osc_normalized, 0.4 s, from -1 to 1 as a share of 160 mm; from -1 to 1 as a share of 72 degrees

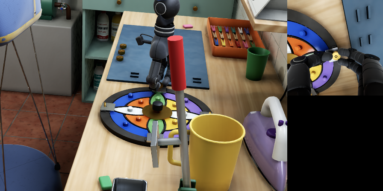R 709 -247 864, -1 0 -100, 22 98 0, 13, tips 0 -18 157, 15 17 159, -15 18 159. Base. Camera 869 -1579 1522, -14 88 -46, 98 19 7

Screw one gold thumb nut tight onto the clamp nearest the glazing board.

[0.000, -0.001, 0.006, 0.001, 0.001, -0.132, 1.00, 0.000, 0.000, 0.000, 0.000, 0.000, 0.000, 0.000, 0.000, 0.000, 0.000, 0.000, 0.000]
